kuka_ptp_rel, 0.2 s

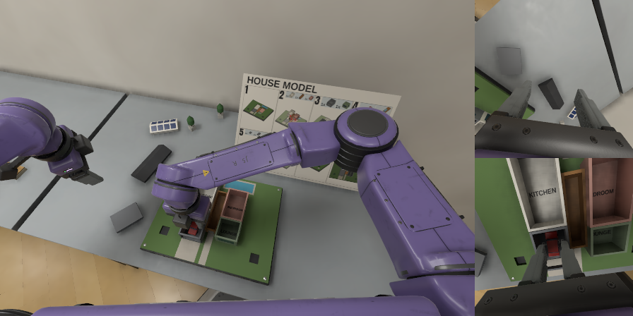R joints 91 1 79 103 60 94 89, 321 107 868, 0 0 -100, -26 -97 0, 27. L joints 152 90 34 130 -68 -103 11, 430 360 978, 27 9 -96, 84 45 29, 76. Torso joints 730. Base. Head -1 55. Camera 122 -1 1436, 57 -1 -82, -3 -100 0

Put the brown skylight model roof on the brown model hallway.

R: PTP_REL {A1 2.44, A2 5.60, A3 0.46, A4 5.95, A5 -0.24, A6 0.39, A7 -0.63}
R: GRIP(32.1)
L: PTP_REL {A1 -1.37, A2 -2.74, A3 -0.55, A4 -1.36, A5 -0.19, A6 3.47, A7 -8.80}
